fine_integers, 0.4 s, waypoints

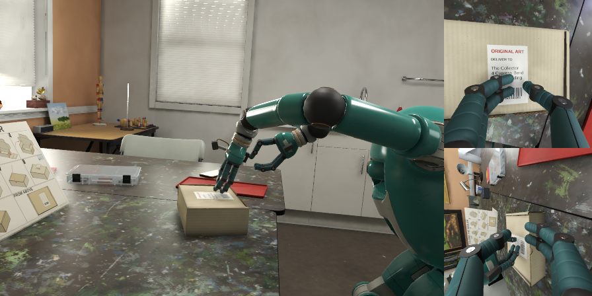R 544 4 922, 84 2 -54, -53 -20 -82, 22, tips 0 -20 145, 12 19 147, -12 19 146. L 647 121 853, 37 -2 -93, 29 -95 13, 14, tips 0 16 145, 12 -15 146, -12 -13 146. Base. Camera 495 1252 1144, 13 -98 -15, -99 -14 6
54431,372,92162,-18099,14545,-9628,2182,0,-1986,14501,1152,1918,14675,-1151,1893,14638,64716,12105,85265,29741,4764,5689,1355,0,1646,14548,1151,-1512,14644,-1151,-1325,14617,0,0,0

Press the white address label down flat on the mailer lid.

54479,390,92075,-18129,14547,-9621,2204,0,-1928,14492,1151,1924,14652,-1152,1949,14645,64539,11968,83931,29744,4775,5630,1445,0,1671,14566,1151,-1544,14655,-1151,-1499,14655,22,3,2
